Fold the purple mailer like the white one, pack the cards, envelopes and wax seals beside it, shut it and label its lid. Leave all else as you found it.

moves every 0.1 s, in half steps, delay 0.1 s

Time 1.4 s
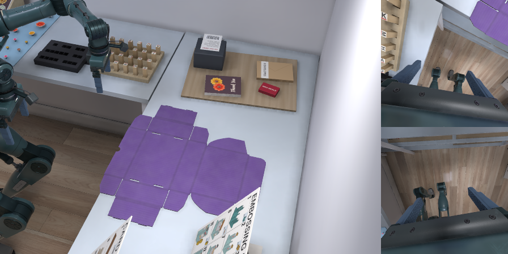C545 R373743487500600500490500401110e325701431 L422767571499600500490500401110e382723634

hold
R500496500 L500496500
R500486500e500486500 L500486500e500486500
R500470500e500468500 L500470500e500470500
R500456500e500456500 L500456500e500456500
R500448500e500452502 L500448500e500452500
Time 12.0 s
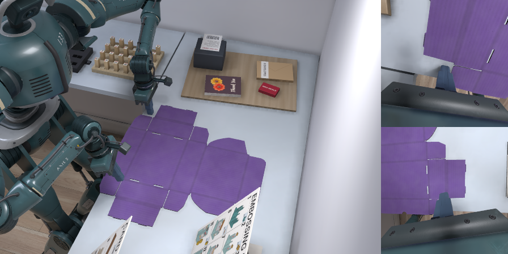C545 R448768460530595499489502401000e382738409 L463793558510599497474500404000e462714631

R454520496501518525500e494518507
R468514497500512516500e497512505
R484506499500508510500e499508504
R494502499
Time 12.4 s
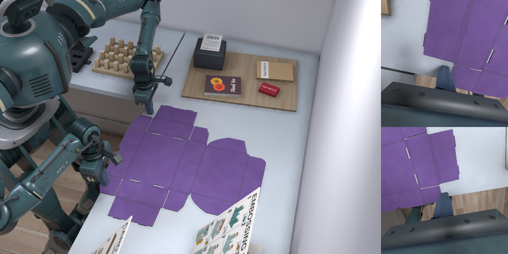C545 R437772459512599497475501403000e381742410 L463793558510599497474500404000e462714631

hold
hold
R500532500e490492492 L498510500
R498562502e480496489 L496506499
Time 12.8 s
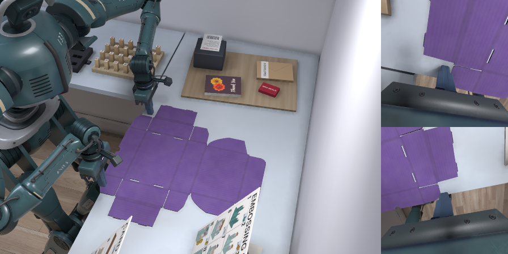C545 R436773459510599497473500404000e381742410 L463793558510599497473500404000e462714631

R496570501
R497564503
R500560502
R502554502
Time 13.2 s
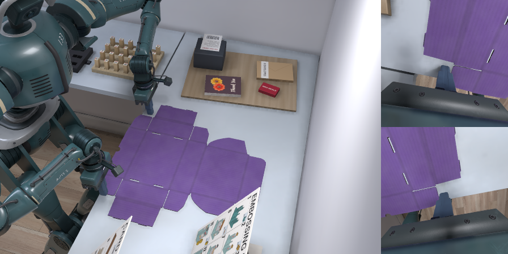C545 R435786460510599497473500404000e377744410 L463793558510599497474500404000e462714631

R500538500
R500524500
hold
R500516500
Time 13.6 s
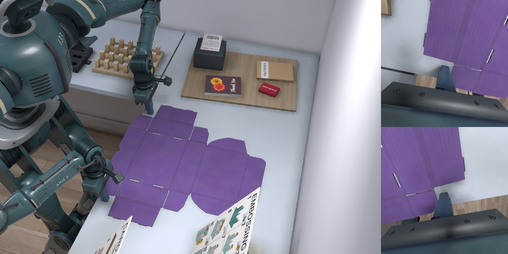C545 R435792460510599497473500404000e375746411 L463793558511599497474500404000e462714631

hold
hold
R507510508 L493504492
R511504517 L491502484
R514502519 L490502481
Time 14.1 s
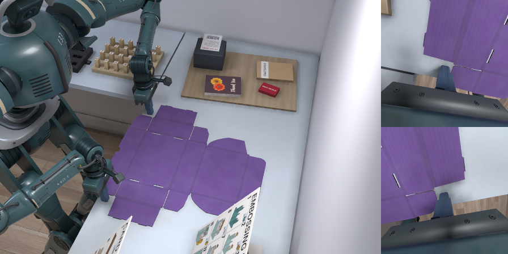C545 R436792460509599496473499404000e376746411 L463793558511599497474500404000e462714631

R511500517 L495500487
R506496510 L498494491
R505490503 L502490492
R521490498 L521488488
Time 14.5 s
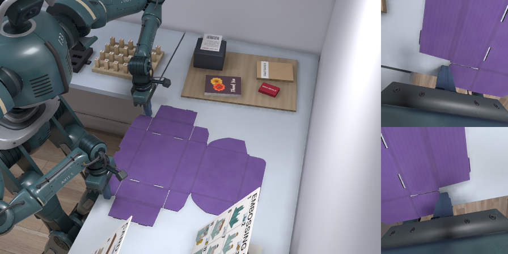C545 R437792462509599496473499404000e379747412 L462792556510599498474501404000e464715629

R540494494 L540494484498502500500e511490488
R551498491 L551498481e514492485
R549494492502500498500 L549494480e514492485
R533480501 L530480484
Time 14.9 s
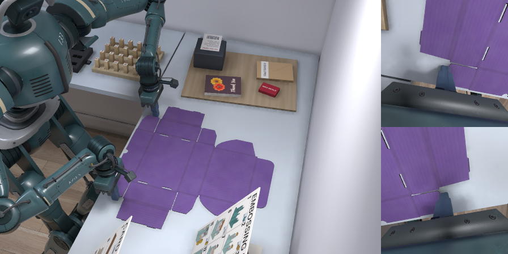C545 R445791460509599496473499404000e382746414 L470791554510599498473501404000e466714627

R516464510 L510464484
R508456520 L496454479
R505460524 L495458476
R502490509 L498490491
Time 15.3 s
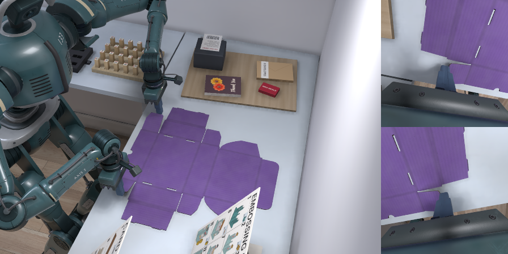C545 R448784461510599496473499404000e387745414 L472784551510599498473501404000e467712625

R498524491 L504524509
R496548483 L506548518
R495550485 L505550515
R497534495 L503534507
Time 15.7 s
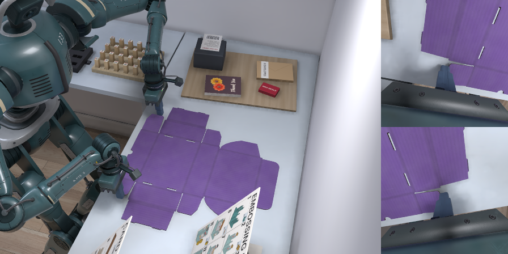C545 R448790459510599497473500404000e385745414 L473789553510599497473500404000e466712626

R502512502 L500512498
R502490509504500499500 L498492491496500501500
R502478511511500498500 L496478489491500502500
R503468515515500495500 L495468485485500505500
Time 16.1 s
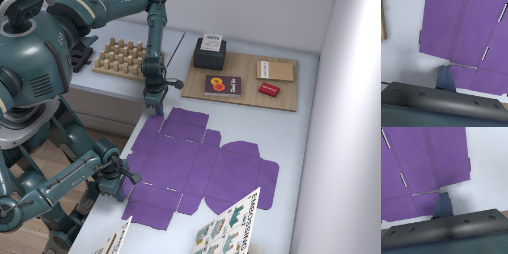C545 R448791460510599499473502404000e384747414 L473791553510599495473498404000e466714626

R505464522518500494500 L495462478480502506500
R509462533522500495500 L491462467478502505500
R511464541524498495500 L489464457478500505500
R515472552517498496500e521500509 L485470448483500504500
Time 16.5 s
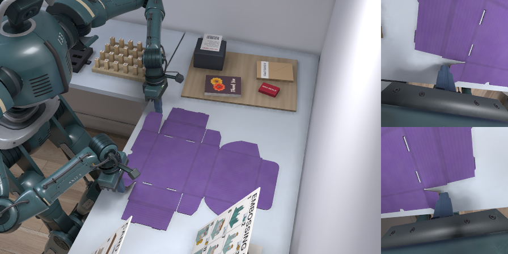C545 R449783464514598511473515405000e383746413 L472784548506598483473485405000e463712630

R517478555 L484478443e532492466
R517484555 L484484443e540498449
R514492556 L484492443e541504445
R516504557 L484506443e539508445
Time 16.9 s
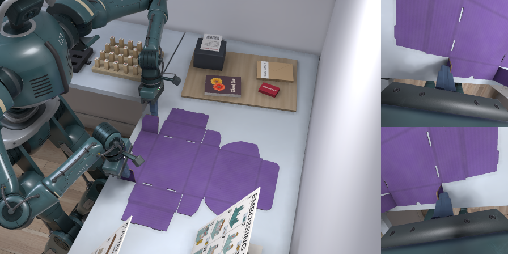C545 R452779475515597517474520406000e389746417 L468779537505597478473480406000e468711624

R515518554 L485518448
R514526546 L488526452
R512534539 L488534461
R508536530 L490536469
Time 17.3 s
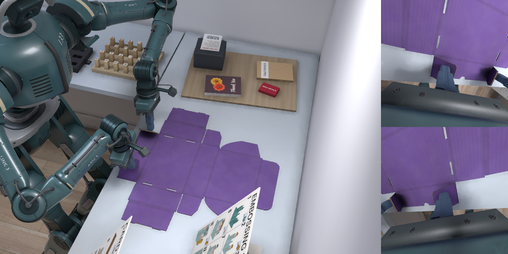C545 R455783486515597517474520406000e396749424 L465783526505597478473480406000e475713612

R507536524 L495536478
R505530515 L497530485
R502522509 L498522491
R501512504
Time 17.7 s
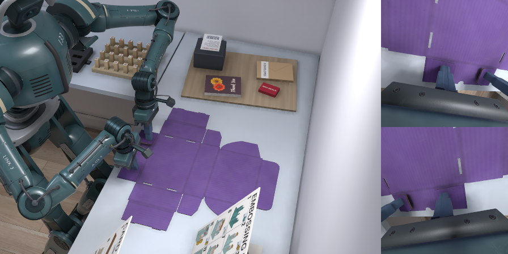C545 R456790490515597517474520406000e398752428 L464790522505597478473480406000e478718606

R500508502
L498506500500500502500
hold
R500500502 L500498498
R504462499 L502460498
R510420494500500500500 L511418498
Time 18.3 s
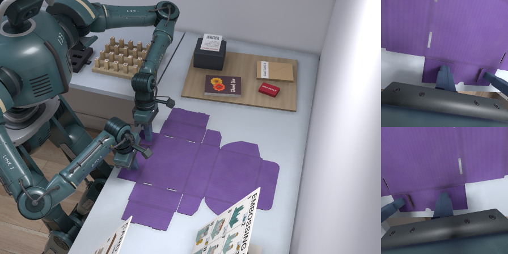C545 R456790490516597517474520406000e397752428 L464790522505597478473480406000e478718606

R527402479497500497500 L533400501503500497500e503446507
R545416463492500498500 L556414506506500493500e501448504
R556446439490500498500 L582444520508500493500
R561474419488502497500 L594474537508498493500
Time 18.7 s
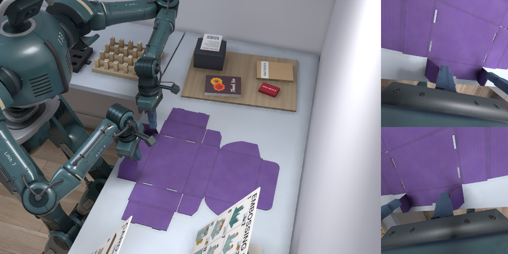C545 R462773486516598514474518405000e404744427 L471773522507598479473482405000e478709607

R559492407488502497500 L598492546508498493500
R562500405488500497500 L600500549508500492500
R563512407490500498500 L600510547510500492500
R564522414490500498500 L601522543510500492500
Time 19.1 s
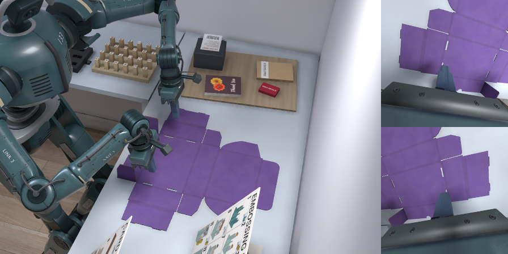C545 R474770468518598506474511404000e406738424 L490770530512598485472488405000e475707613

R565534420488502497500 L599536536508500492500
R566546424488502497500 L598544530508498492500e507510485
R564554430490500498500 L591552526508498493500e511512476
R558558439490500498500 L579556521506500493500e512514474
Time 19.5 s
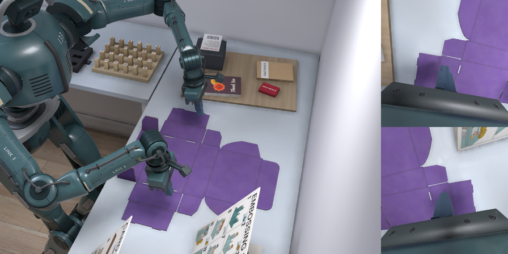C545 R487776451519598499473504404000e408735425 L511776538517598491472496404000e476709613

R539566463 L550566513503500495500
R518570485497500497500 L523570505
R504556499 L506554499
R502530500 L500528498
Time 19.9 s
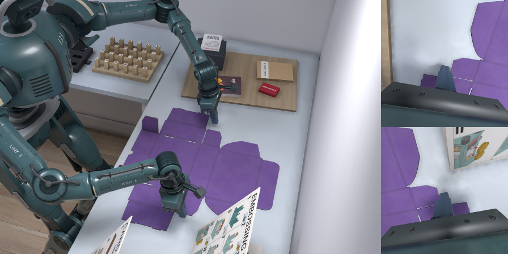C545 R496789442519598495473500404000e412737430 L523789541520598494473499404000e477713608

R500510502
L500504500
hold
hold
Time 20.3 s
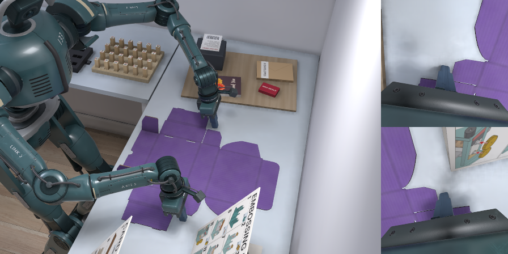C545 R496792442520598494473500404000e411738430 L523793541520598494473499404000e478715607

R502506509 L501502488
R505504513 L498502479
R506502518 L496500479
R505502515 L497500485500500500500
R504496511 L499494494
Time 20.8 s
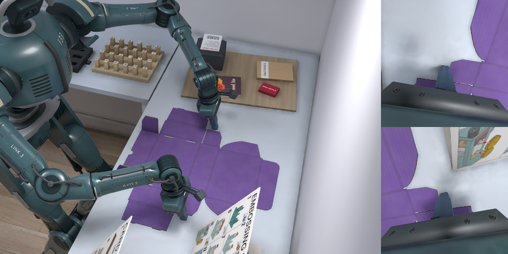C545 R497792443520598494473500404000e412738431 L522793539520598494473500404000e478715605

R498490508 L497488497
R479490514e484500480 L477490503
R455494519e468508466 L453496510
R442498524 L439500515
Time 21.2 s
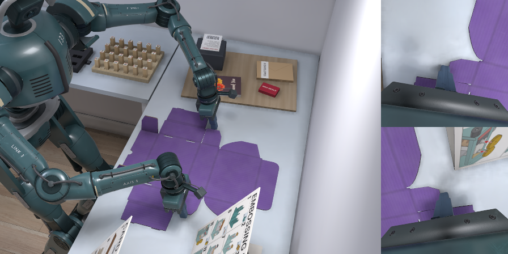C545 R495791445520598494473499404000e412738430 L521791539520598495473500404000e478714606

R443496524 L442496514
R465482521 L460482506e492488519
R486466517 L481466494e499482506
R502456521 L492456482e503482497
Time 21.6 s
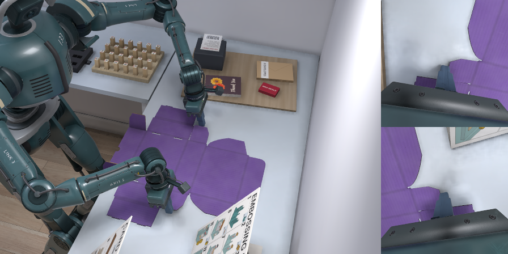C545 R485790448520598494473499404000e404740424 L510790542520598495473501404000e475713612

R505462524 L493462478e506484489
R502490511 L498490491e503494497
R496526491 L504526511
R494548482 L506548520
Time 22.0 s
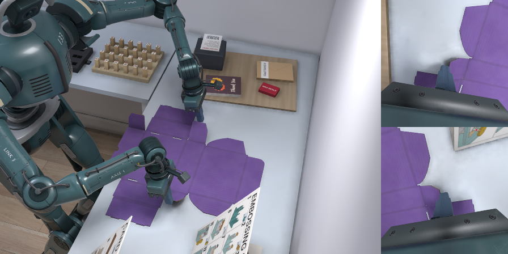C545 R485783451520598494473499404000e406738424 L509784539520598495473501404000e476710612

R495550485 L504552517
R497534493 L500534508
R502512502 L498512498
R502490509504500499500 L498490491496500501500
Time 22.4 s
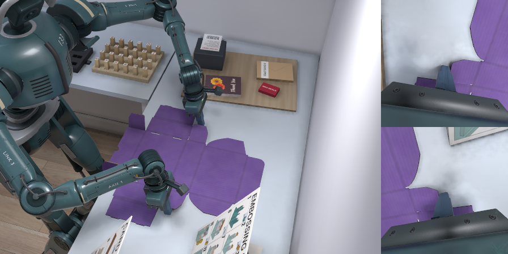C545 R484792448520598495473500404000e404742424 L510793543520598494473500404000e475714613

R502478511509500498500 L498478489491500502500
R503468515513500495500 L497468485485500503500
R505464522518500494500e495488493 L495464478483500504500
R510464531522500495500e498492498 L490462469478500507500
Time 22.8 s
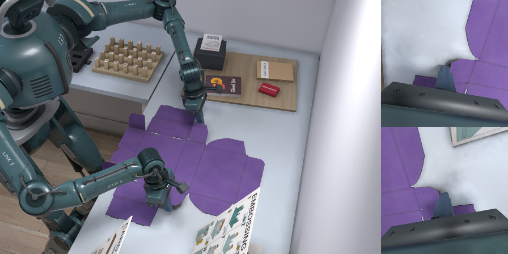C545 R485788449522598500473506404000e403741423 L510789541519598489473494404000e474713614

R511464541524500495500e503498503 L488464461478500507500
R513472552517498496500 L486472452485502505500
R516478557 L485478446
R516484557 L484484443498500500500
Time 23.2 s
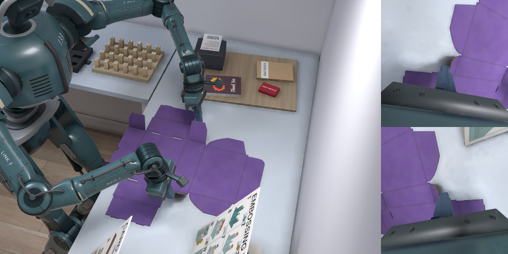C545 R487781457525596513473520406000e404740423 L508782533515596476473480406000e474711615

R516492557 L484492443
R516506557 L483506445
R515518552 L485518446
R513528546 L487528454
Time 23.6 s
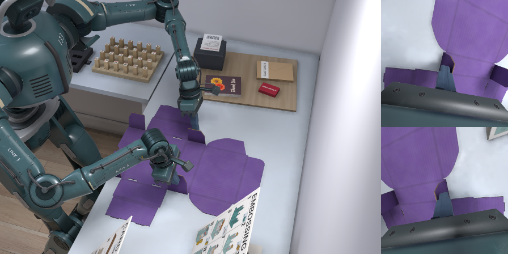C545 R490779469526596514474521406000e410740429 L504780522515596475473480406000e478712607

R512534539 L488536461
R510536531 L490538469
R507536524 L495536476e506512475
R503530515 L497530487e503506484
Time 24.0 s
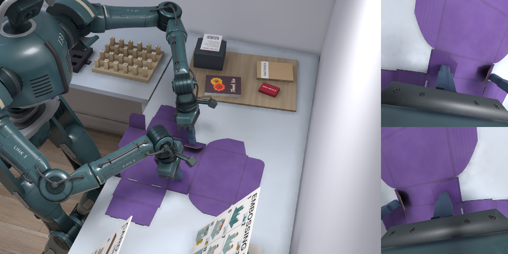C545 R493786477525596514474521406000e413743435 L502786513515596475473480406000e480716599

R502524509 L498522491
R502512502
L498506498
hold
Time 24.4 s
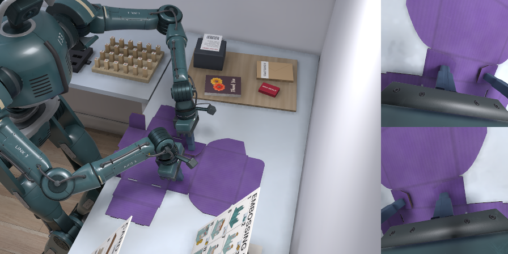C545 R493790479526596514474521406000e413744437 L501790511515596475473480406000e481717596

hold
R502464500 L500464498
R507424497498500500500 L506424499
R518400482495502497500e523446489 L524398503503500497500
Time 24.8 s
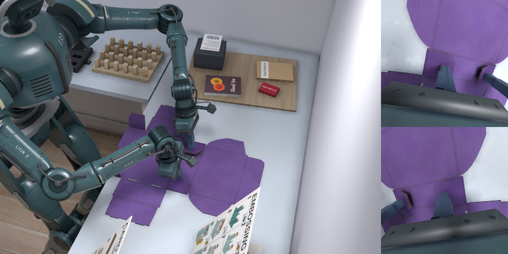C545 R494785479526596514474521406000e413744437 L502786511515596475473480406000e481716597

R524414464490502498500 L540410515506500491500
R531446435486502497500 L560444534508500490500
R533476415487502495500 L574476555510500490500
R534496403487502495500 L580498565510500490500
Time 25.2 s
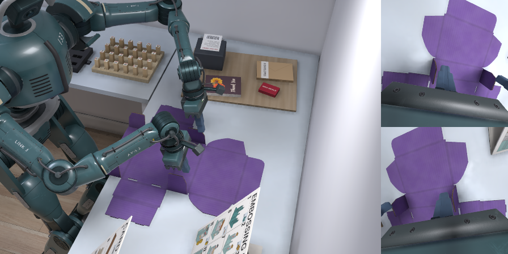C545 R499771470528596506473514405000e417734435 L511771516520596479472486405000e481708599

R536508403487502495500 L582508563509498488500e493496521
R542528413487502495500 L583528551509498488500e500500502
R547548424486502497500 L582546536509500488500
R548562441486500497500 L573562522508500490500
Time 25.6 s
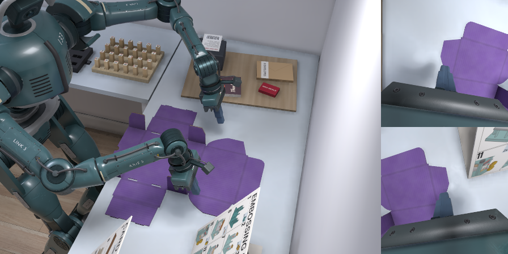C545 R507774451531595497472506404000e417730433 L528774528528595486472494404000e480708602

R545566453489500495500 L564568518508500492500
R528572473493500496500 L539570511
R512570490 L516568501
R504550501 L502550498500500498500
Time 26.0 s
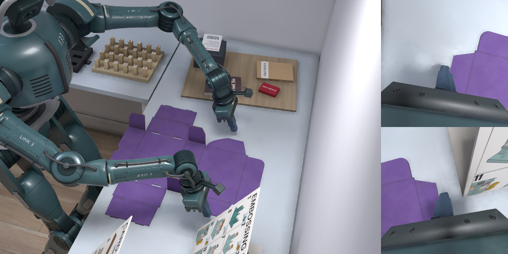C545 R514788442532594491472500404000e421731440 L539788531532594490471499404000e481714597

R502526500 L500526498
R500510502 L500508500
hold
hold
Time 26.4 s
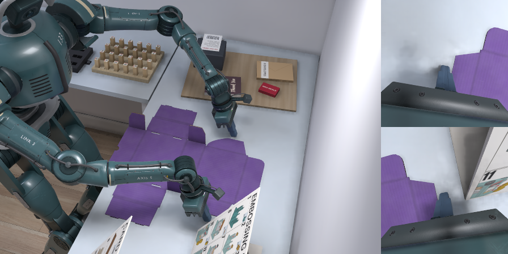C545 R514792442533594490472500404000e422733443 L539793530533594490471500404000e481717595

R502506511 L498504491
R502504517 L494502482
R504502521 L493500478
R502502519 L496500483
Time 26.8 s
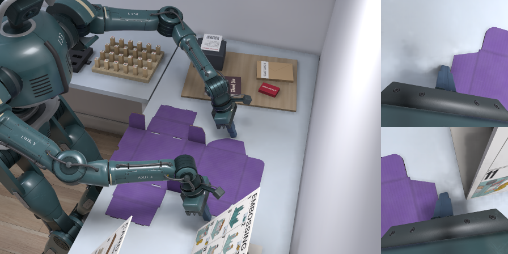C545 R514792443533594489472499404000e422733443 L539793529533594490472500404000e481717594

R501498513 L498496491
R502490509 L499488496
R503478513 L498476491
R504466517 L495468487
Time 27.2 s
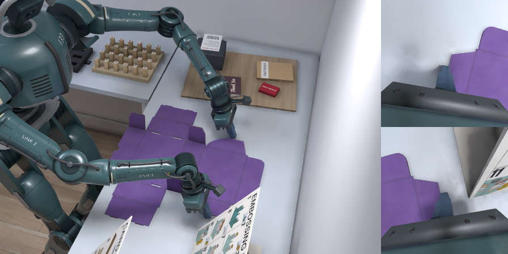C545 R515791444532594490472499404000e422733443 L538791528533594491472501404000e482717593

R507464524 L493464478e503478495
R507470526 L491470474
R504490517 L495490485
R498514498 L499516504
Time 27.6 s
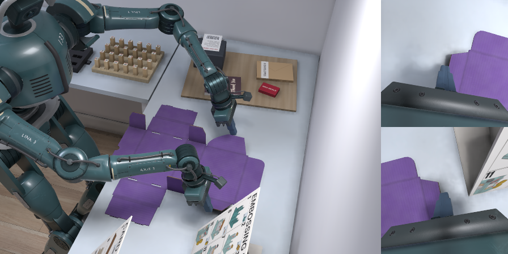C545 R515785446532594489472499404000e423731443 L538785526533594491472501404000e482713593

R496536489 L503536515
R495540487 L503540515
R497526495 L500528508
R500510502e500498500 L500510500
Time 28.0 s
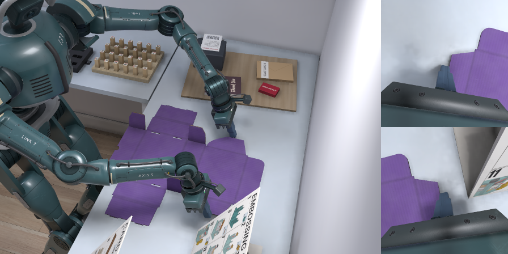C545 R514791444533594490472500404000e422733443 L538792528533594490471500404000e482716594

R502492509504500499500 L498494491496500501500
R504482509509500496500 L498482489491500502500
R505474513515500495500 L495474487485500505500
R505470522520500494500 L494470480480500506500
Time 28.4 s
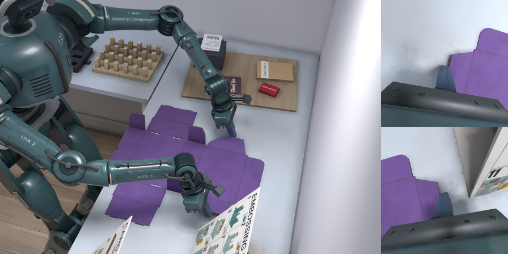C545 R515790445534594494472504404000e422733442 L538790527532594487472496404000e482716594

R508468530522500493500 L492470472478500507500
R510472537522498493500 L490470463478500507500
R513476546517498496500 L485474456483502504500
R513482552 L484482451
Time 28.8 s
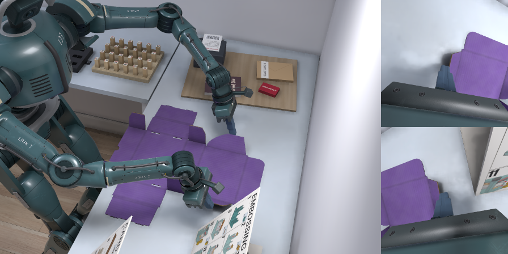C545 R516783449538592506472518406000e420733440 L537783523528592474473482406000e481715598

R514492556 L485492448
R516496550 L486496450e507496467
R514504548 L484504450e508496463
R514514546 L486514454
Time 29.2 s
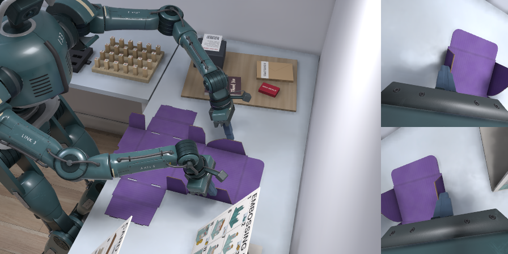C545 R519781459538592509472520406000e423732444 L534782513528592472472480406000e482715593

R511524541 L488524461
R510528537 L491530467
R508532528 L493532474
R505530522 L495530478
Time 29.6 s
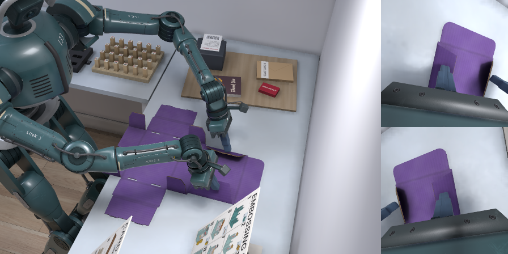C545 R521786467538592509472520406000e426732451 L531786505527592472472480406000e483717586

R505526515 L495524485
R503520513 L497520487
hold
hold
